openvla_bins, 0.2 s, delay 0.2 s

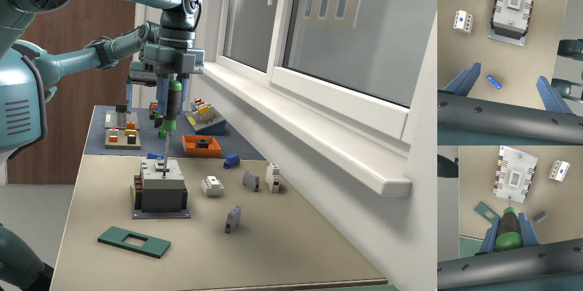R -96 -73 767, -12 95 30, 74 -11 66, 29. L -177 -92 1001, 0 99 -17, -96 -5 -26, 96. Base. Camera 402, 12 -95 -29

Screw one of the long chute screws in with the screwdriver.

128 128 129 137 54 105 0 128 128 128 128 128 128 221 128 128 128
